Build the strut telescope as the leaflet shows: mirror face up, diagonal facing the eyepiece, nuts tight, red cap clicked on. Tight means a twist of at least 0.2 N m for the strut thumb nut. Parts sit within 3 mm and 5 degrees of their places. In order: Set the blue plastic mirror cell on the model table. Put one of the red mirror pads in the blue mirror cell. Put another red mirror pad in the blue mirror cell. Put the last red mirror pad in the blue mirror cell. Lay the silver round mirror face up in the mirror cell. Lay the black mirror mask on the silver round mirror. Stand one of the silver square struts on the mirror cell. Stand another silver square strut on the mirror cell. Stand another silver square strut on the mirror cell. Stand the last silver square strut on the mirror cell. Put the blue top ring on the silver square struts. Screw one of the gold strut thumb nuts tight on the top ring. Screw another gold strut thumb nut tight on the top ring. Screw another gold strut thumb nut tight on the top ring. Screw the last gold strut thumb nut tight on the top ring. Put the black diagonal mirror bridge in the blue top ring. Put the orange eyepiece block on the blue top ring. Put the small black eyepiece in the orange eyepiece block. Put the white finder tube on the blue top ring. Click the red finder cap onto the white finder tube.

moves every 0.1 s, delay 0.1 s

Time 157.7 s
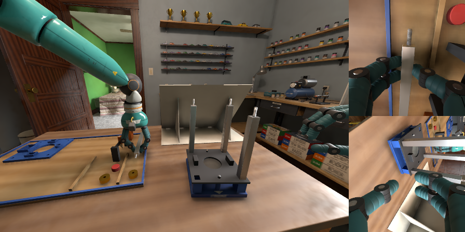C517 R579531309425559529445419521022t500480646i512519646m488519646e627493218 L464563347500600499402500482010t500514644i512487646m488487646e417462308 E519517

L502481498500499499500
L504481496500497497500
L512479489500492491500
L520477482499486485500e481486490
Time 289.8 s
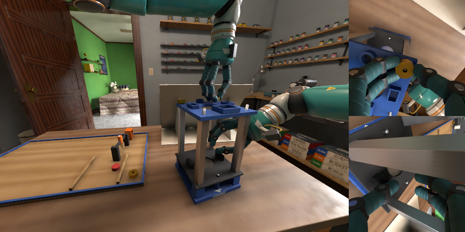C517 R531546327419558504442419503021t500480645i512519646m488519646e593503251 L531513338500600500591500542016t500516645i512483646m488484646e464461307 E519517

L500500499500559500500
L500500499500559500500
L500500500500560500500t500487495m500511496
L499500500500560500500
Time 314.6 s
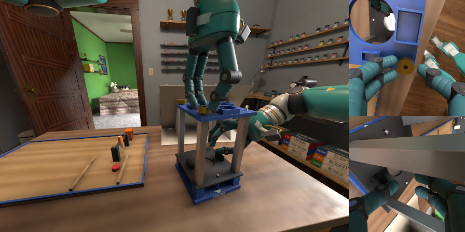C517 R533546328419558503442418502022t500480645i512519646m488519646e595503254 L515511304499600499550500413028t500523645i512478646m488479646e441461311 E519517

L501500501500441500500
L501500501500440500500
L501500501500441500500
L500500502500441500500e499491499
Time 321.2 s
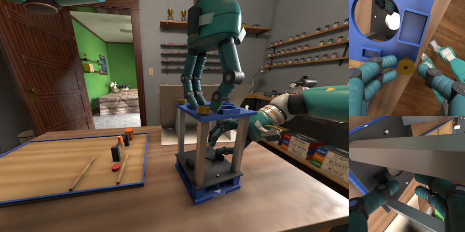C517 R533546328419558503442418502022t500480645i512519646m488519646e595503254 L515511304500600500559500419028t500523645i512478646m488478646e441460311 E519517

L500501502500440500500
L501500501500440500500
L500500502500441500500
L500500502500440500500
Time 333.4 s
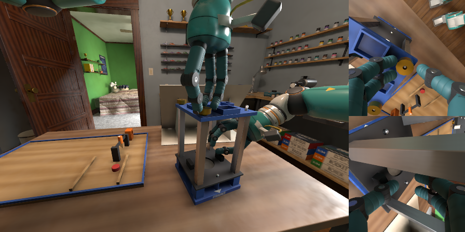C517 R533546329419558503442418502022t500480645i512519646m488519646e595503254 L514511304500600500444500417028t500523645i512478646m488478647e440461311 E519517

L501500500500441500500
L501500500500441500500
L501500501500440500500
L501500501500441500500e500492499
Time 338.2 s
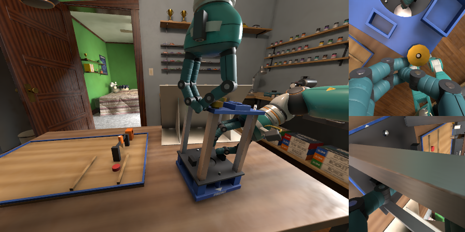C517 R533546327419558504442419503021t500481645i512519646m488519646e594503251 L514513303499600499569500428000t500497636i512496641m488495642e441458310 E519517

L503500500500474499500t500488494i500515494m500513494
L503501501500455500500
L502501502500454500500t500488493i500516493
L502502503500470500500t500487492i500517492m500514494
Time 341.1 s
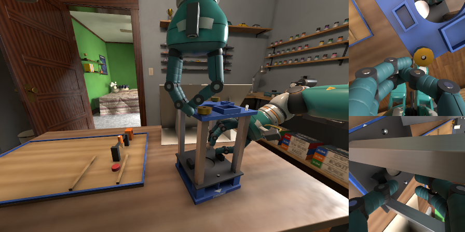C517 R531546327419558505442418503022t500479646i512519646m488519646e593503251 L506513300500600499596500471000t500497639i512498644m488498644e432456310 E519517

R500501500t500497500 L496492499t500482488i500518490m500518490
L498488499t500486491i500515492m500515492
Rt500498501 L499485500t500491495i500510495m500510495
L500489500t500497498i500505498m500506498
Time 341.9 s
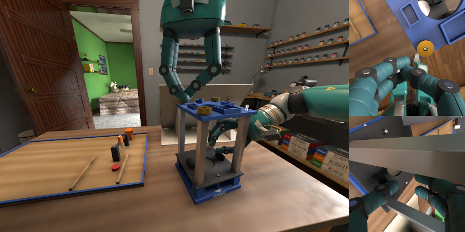C517 R531546327419558505442419503022t500480645i512519646m488519646e593503251 L504507299499600499596500471000t500499640i512496646m488496646e431453309 E519517

L503501502500489500500t500510503i500494501m500495501
L506502503500475500500t500518504i500486502m500487502
L508502504500468500500t500523503i500482501m500481501
L509502504500466500500t500518501i500485500
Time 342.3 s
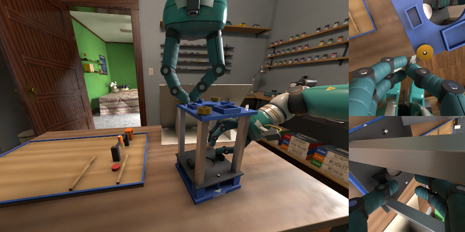C517 R531546327419558505442419503022t500480645i512519646m488519646e593503251 L506507300499600499599500489002t500509643i512490647m488490647e432453309 E519517

L509502504500466500500t500510500
Rt500498501 L508502504500467500500t500503500
L508502504500467500500i500499500e506494499
L508502504500466500500m500500499
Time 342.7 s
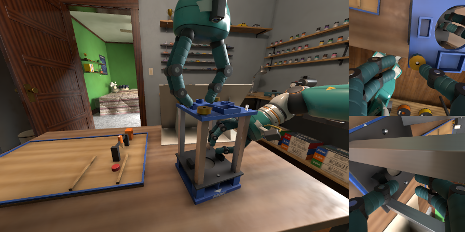C517 R531546327419558505442419503022t500480645i512519646m488519646e593503251 L509508302499600499592501538034t500526645i512476647m488475648e435452309 E519517

L508502504500466500500m500501499
L508502504500468500500t500499501
L505501503501478500500i500501500
L502500501501491499500
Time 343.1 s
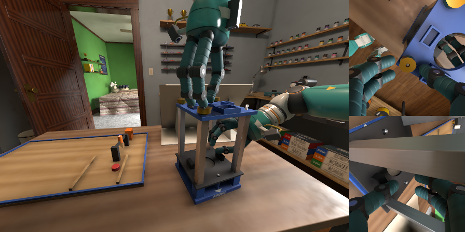C517 R531546327419558505442419503022t500480646i512519646m488519646e593503251 L513509304499600499563501578033t500526645i512476647m488476647e439450309 E519517

Lt500499500i500501499
hold
hold
L500503500
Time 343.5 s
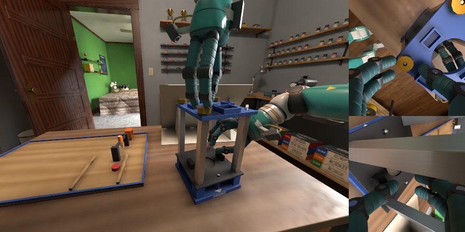C517 R531546327419558505442419503022t500480646i512519646m488519646e593503251 L513509304500600499556500583031t500525645i512477646m488476647e439449309 E519517

L500507500
L499510500499500501500
L499510500t500498500i500502500m500503500
L500507500t500495500i500504500m500505500
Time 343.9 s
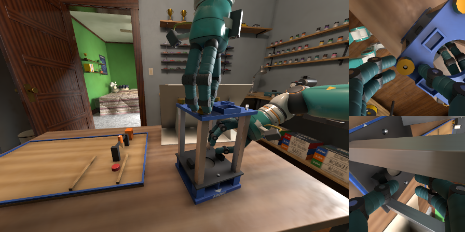C517 R531546327419558505442419503022t500480646i512519646m488519646e593503251 L513512304500600499556501583031t500525645i512477646m488476647e439451309 E519517

Rt500498500 Lm500505500
L500500500t500495500i500504500m500505500
Lt500496500i500504500m500504500
Lt500493498i500505499m500506498
Lt500486494i500509496m500512495
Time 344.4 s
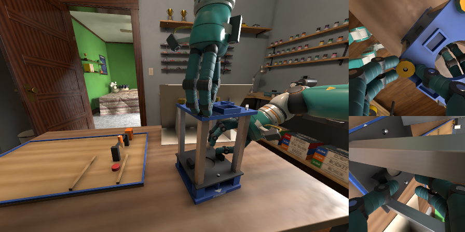C517 R531546327419558505442419503022t500480645i512519646m488519646e593503251 L513513304500600499556501583021t500519646i512482646m488481647e439452309 E519517

Lt500483492i500512495m500514494
L500500500500499500500t500488495i500508497m500508497
L500500500500483500500t500486495i500511497m500510497
L499500500500462500500t500485494i500512496m500512496
Rt500498501 L499499501500450500500
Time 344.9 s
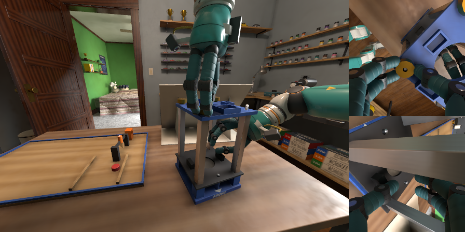C517 R531546327419558505442419503022t500480645i512519646m488519646e593503251 L513513304500600499548501588017t500517645i512483646m488483646e439451309 E519517

L499499500500448500500m500511496
L499499500500448500500e499489497
L499500500500449500500t500487495i500510497m500510497
L499500500500465500500t500486495
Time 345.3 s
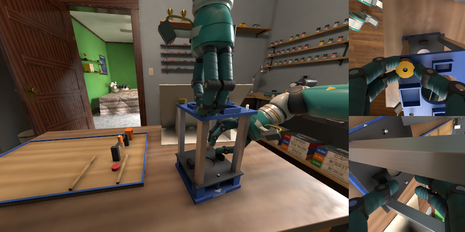C517 R531546327419558505442419503022t500480645i512519646m488519646e593503251 L513513304500600499474501597017t500517645i512483646m488484646e438448309 E519517

L499499500500486500500t500487495
Lt500488495m500509497
L500500500i500509497
hold
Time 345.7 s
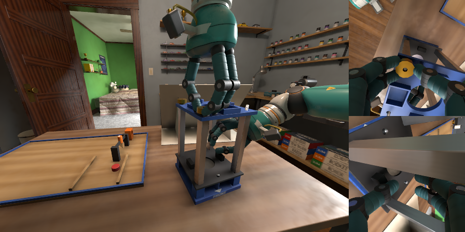C517 R531546327419558505442419503022t500480646i512519646m488519646e593503251 L512513304500600499446501584017t500517645i512483646m488483646e438447308 E519517

Lt500482492i500514494m500514495
Li500515494
L500501500t500481491i500516494m500515494
L500503500500502500500m500514495
L500503500500520500500
L501503500500543500500t500478490i500518493m500517494
L501503500500556500500t500475487i500520491m500519492
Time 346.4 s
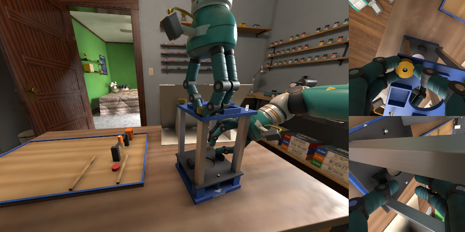C517 R531546327419558505442419503022t500480646i512519646m488519646e593503251 L513513304500600499456501590016t500516644i512483646m488484646e438447308 E519517

L501503500500559500500t500473485i500523490m500521491
L501502500500559500500
L501502500500560500500m500521491
L501502500501559500500e502505501
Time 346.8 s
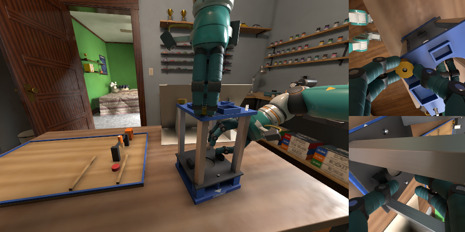C517 R531546327419558505442419503022t500480645i512519646m488519646e593503251 L513513304500600498538501593015t500516644i512483646m488484646e439451309 E519517

L501501500501556500500
L500501500501554500500
L500500500500553500500
L500500501500537500500t500472485i500524489m500521491
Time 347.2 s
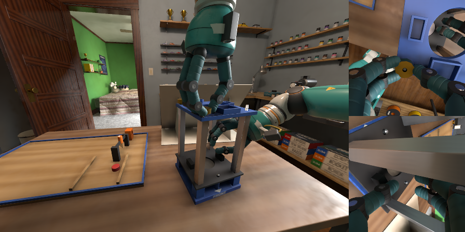C517 R531546327419558505442419503022t500480645i512519646m488519646e593503251 L513513303500600499594501534015t500516644i512483646m488485646e439454310 E519517

L500501502500516500500
Rt500497500 Lt500475487i500526489m500515494
hold
Lt500479490i500523491m500512495
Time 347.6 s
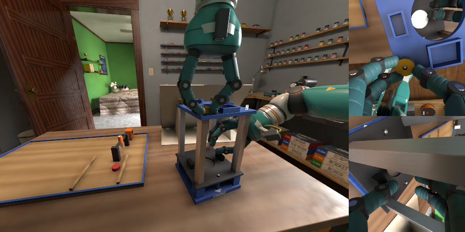C517 R531546327419558505442419503022t500479645i512519646m488519646e593503251 L513513303499600499600501502014t500515644i512481646m488488645e440455310 E519517

Rt500498501 Lt500491496i500510497m500505498
Lt500501500i500499500m500500499
Lt500502500i500498500m500499500
Lt500503500i500497500m500498500
Lt500503500i500497500m500497500
Lt500503500i500497500
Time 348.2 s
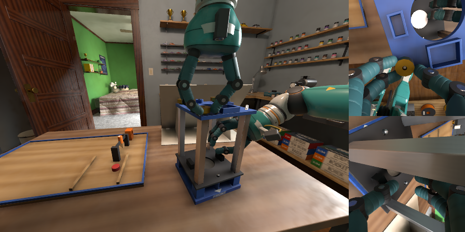C517 R531546327419558505442419503022t500480645i512519646m488519646e593503251 L513513303499600499600501501019t500518644i512478646m488485646e440455310 E519517

Lt500503500i500497500
Lm500499499
Li500498501m500500499
Lt500499500i500498501
L500500500t500499500i500502500
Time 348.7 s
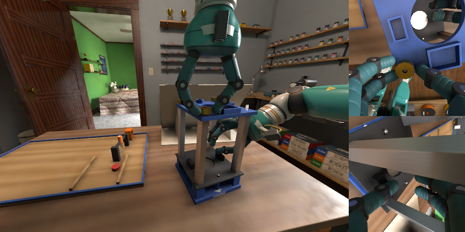C517 R531546327419558505442419503022t500480645i512519646m488519646e593503251 L513513303499600499600501501026t500521644i512475646m488481645e439455310 E519517

Lm500501500
L500500500500499500500m500502500
L500500500500491500500
Rt500498501 L500499501500481500500t500501502i500501501m500498501
L500499501500484500500t500499502i500504501m500497501
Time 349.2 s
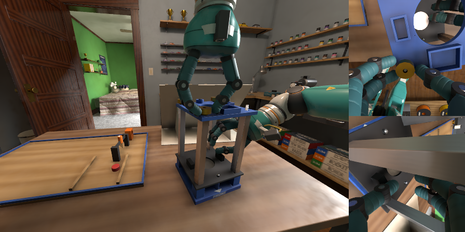C517 R531546327419558505442419503022t500480645i512519646m488519646e593503251 L513513303499600499599501511024t500520644i512477646m488481646e439455310 E519517

L500500500500493500500t500498501
L500500500t500496500i500505500
Lt500496500i500506500
Rt500498500 Lt500491496i500507497m500507498
Lt500480490i500517493m500516494
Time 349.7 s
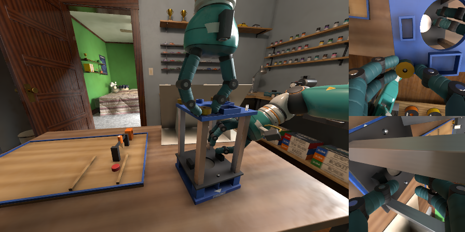C517 R531546327419558505442419503022t500480646i512519646m488519646e593503251 L513513303499600499598501522022t500519646i512481647m488479646e439454310 E519517

Lt500471484i500524489m500523491
Lt500477488i500518492m500517493
Lt500477489i500518493m500518494
Lt500474486i500520491m500520492
Lt500471484i500523490m500523491
hold
L500499499500501500500
L500499499500509500500i500522490
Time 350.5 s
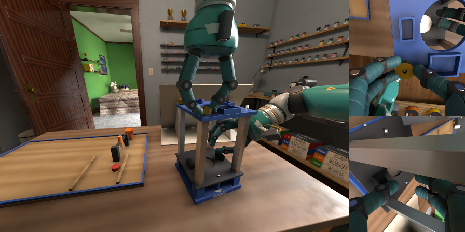C517 R531546327419558505442419503022t500480645i512519646m488519646e593503251 L513513304499600499598501522016t500516644i512484646m488482645e439454310 E519517

Rt500498501 L501500499500519500500
L501500499500516499500
L500499499500507499500
hold
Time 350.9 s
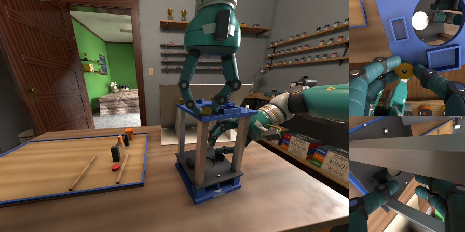C517 R531546327419558505442419503022t500480645i512519646m488519646e593503251 L514513303499600499600501504016t500516644i512484646m488482646e439455310 E519517

hold
L500500499500512500500
L500500499500522500500
L500500500500516500500
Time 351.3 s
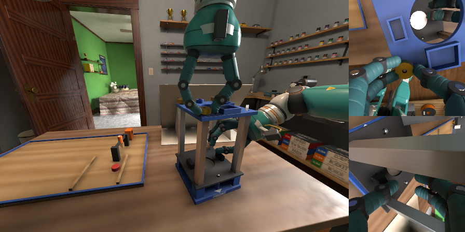C517 R531546327419558505442419503022t500480646i512519646m488519646e593503251 L513513303500600499600500496016t500516644i512484646m488483645e439455310 E519517

hold
L500500501t500473485m500519492
hold
Lt500479490i500517493m500514494
Lt500493497i500506498m500505498
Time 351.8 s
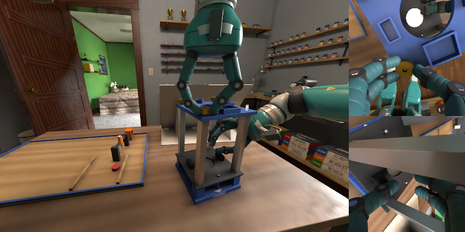C517 R531546327419558505442419503022t500480646i512519646m488519646e593503251 L513513303500600499598500482016t500516644i512482646m488484645e439456310 E519517

Lt500501500i500499500m500499500
L500500501500501500500t500502500i500498500m500498500
Lt500503500i500497500m500497500
L500500500t500503500i500497500m500497500
Rt500498500
hold
Lt500502500m500499500
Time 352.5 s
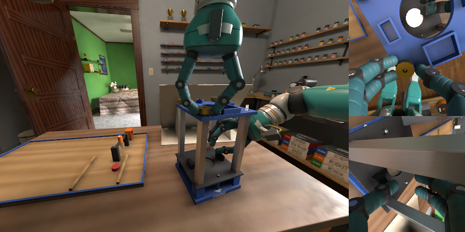C517 R531546327419558505442419503022t500480645i512519646m488519646e593503251 L513513303500600499598500481025t500521645i512478646m488479646e439456310 E519517

Lt500501500
Lt500502500i500499500
Lt500502501m500499501
Rt500498501 Lm500498501
L500499500
L500492500
L499485500t500501500i500499500m500499500
L496482500500499500500e496487497
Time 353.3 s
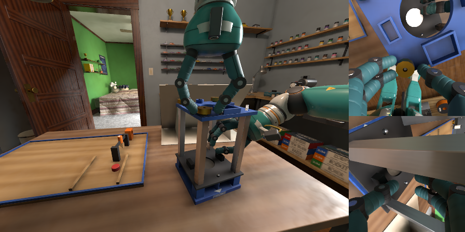C517 R531546327419558505442419503022t500480645i512519646m488519646e593503251 L513512303500600499598500481029t500524646i512477646m488477647e439455310 E519517

L489483500500497500500
L475485499500493500500
L461491498500489500500
L452501498500486500500
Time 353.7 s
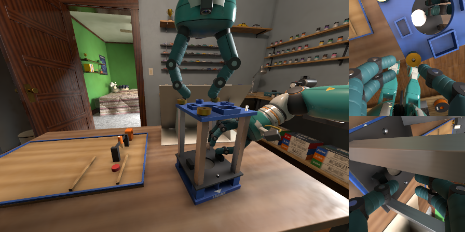C517 R533546329419558503442418502022t500480645i512519646m488519646e595503254 L510505305500600499599500488031t500524645i512477646m488477647e435451309 E519517

L447511498500483500500
L446515498500482501500
L446515498499482501500
L447515498499483500500
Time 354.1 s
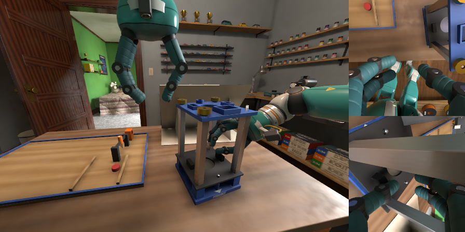C517 R533546329419558503442419502022t500480645i512519646m488519646e595503254 L488508303500600500599500512031t500524645i512477646m488477647e413452305 E519517

L446516498500483500500e448498470
L446516498500482501500
L446515498499482501500
L446515498499482500500
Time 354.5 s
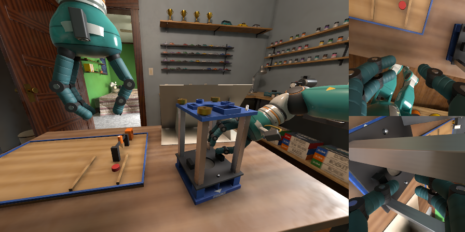C517 R531546327419558505442419503022t500480645i512519646m488519646e593503251 L462514301500600500593500536031t500524645i512477646m488477647e388451292 E519517

L447515499500482500500
L447515499500483501500
Rt500497500 L447515499500483501500
L446515499500482500500
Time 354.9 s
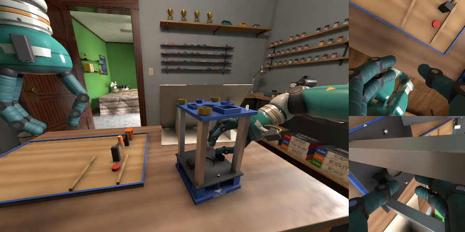C517 R531546327419558505442419503022t500480645i512519646m488519646e593503251 L439521301500600499580501560031t500524645i512477646m488477647e371449273 E519517

L447515498500482500500
L447515497500482500500
Rt500498501 L447516496500483501500e492491461
L446515496500483501500e495493466
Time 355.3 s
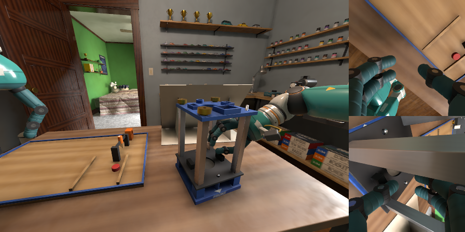C517 R531546327419558505442419503022t500480645i512519646m488519646e593503251 L416527300501600499561501579031t500524645i512477646m488477647e364444253 E519517

L446515497500482500500e497493471
L446515498500482500500
Rt500498501 L447516498500482501500
L447516498500482501500
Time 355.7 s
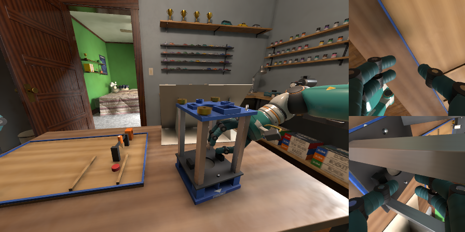C517 R531546327419558505442419503022t500479645i512519646m488519646e593503251 L393534299501600499538501593031t500524645i512477646m488477647e362441240 E519517

L446515498500483501500
L447515498501483500500e499501496
L448515498501482500500e498504499
L451517498500482501500e498506506
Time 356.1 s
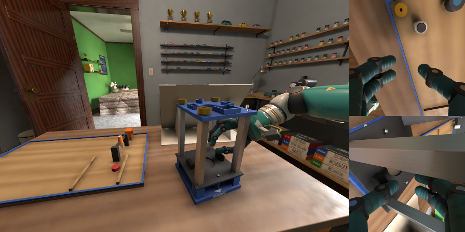C517 R531546327419558505442419503022t500480646i512519646m488519646e593503251 L369541298501600499512501599031t500524645i512477646m488477647e362440237 E519517

L458521498500484501500
L472524499500487500500
L486524499500491500500
L496515500500495501500
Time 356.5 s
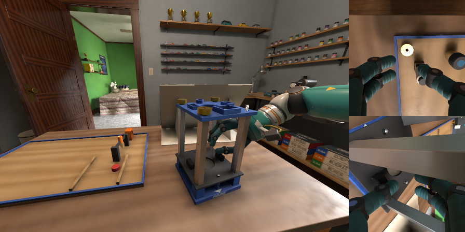C517 R531546327419558505442419503022t500480646i512519646m488519646e593503251 L351550297501600499488501599031t500524645i512477646m488477647e362443241 E519517

L500505500
hold
L500500500
L500502500
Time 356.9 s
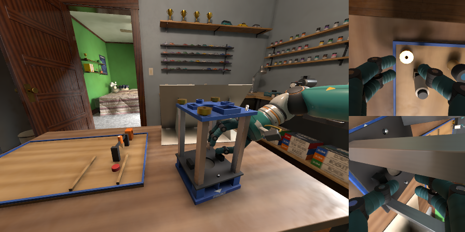C517 R531546327419558505442419503022t500480646i512519646m488519646e593503251 L350553297500600499483501599031t500524645i512477646m488477647e362444244 E519517

L500510502500499500500
L500518503
L500519502
L500516501
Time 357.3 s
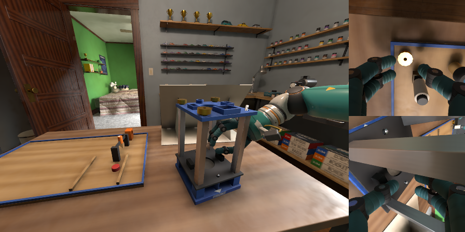C517 R533546329419558503442419502022t500480646i512519646m488519646e595503254 L352558296500600499481501598031t500524645i512477646m488477647e365446246 E519517

L500514500
L500513500
L500508500
L500503500500499500500
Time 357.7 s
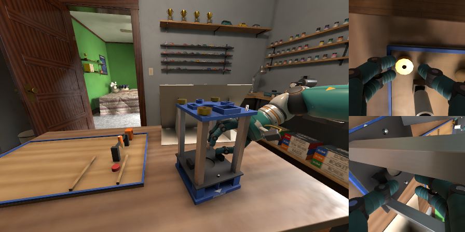C517 R531546327419558505442419503022t500480646i512519646m488519646e593503251 L350565298500600499483501598031t500524645i512477646m488477647e362448252 E519517

L499500502
L499500505
L500500507
L500500506
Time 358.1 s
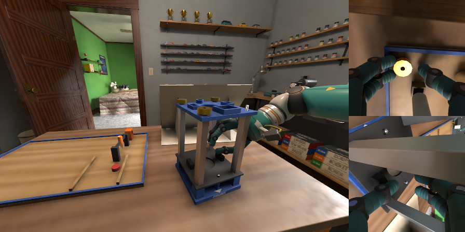C517 R531546327419558505442419503022t500480646i512519646m488519646e593503251 L350565299500600499482501598031t500524645i512477646m488477646e362449253 E519517

L500500504
L500500501
Rt500497500 L500501499
L500503498
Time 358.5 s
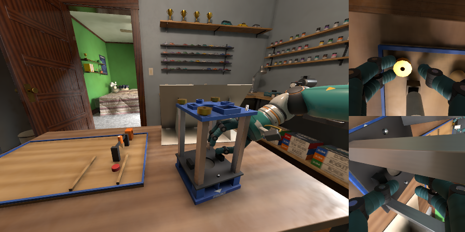C517 R531546327419558505442419503022t500480646i512519646m488519646e593503251 L350565300500600499482501598031t500524645i512477646m488477646e363449254 E519517

L500503498
L500502499
Rt500498501
L500501500
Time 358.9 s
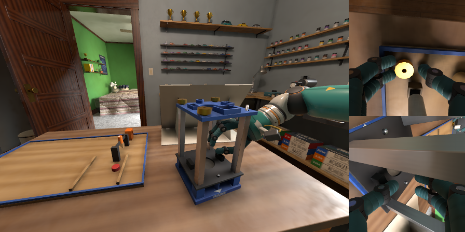C517 R531546327419558505442419503022t500480645i512519646m488519646e593503251 L350566300500600499482501598031t500524645i512477646m488477646e363449254 E519517

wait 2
L501501500
L502501500t500496500i500504500m500504500
Lt500495500m500505500
Li500504500
Lt500495500i500505500m500505500
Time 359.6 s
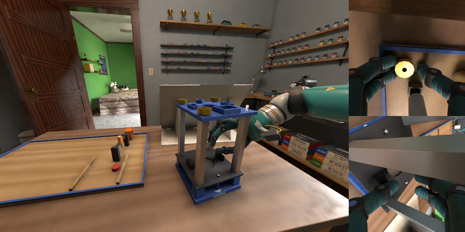C517 R533546329419558503442419502022t500480645i512519646m488519646e595503254 L352566298500600499480501598026t500522645i512479646m488479646e365450253 E519517

Lt500499500i500501500m500501500
Lt500488496i500509497m500509497
Lt500478490i500516494m500516494
Lt500475487i500519492m500519492
